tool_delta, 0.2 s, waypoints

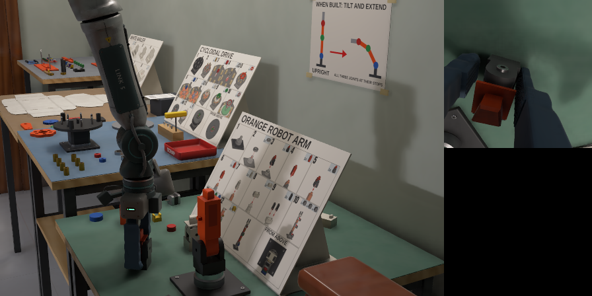R -172 549 1110, 0 100 0, 13 0 99, 50. Base. Camera 567, 0 27 96, 100 0 0

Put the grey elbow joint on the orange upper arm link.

R500498503500499500460 B499500500
